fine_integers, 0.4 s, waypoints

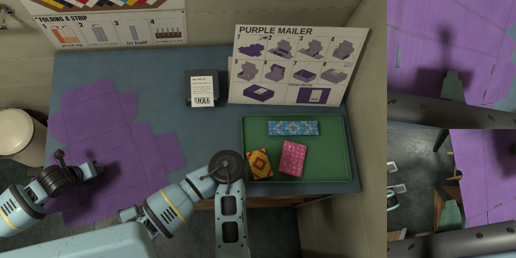R 358 -69 846, 34 2 -94, 94 2 35, 0. L 547 8 837, 19 -42 -89, 0 -91 42, 0. Base. Camera 243 -239 1945, 29 -9 -95, -33 -95 -1
35799,-6855,84599,20127,20590,3777,0,54748,766,83703,26918,565,2575,0,0,0,0

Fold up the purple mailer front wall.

35762,-6899,84534,20123,20590,3780,30,54143,967,83028,27048,569,2354,0,1,4,0
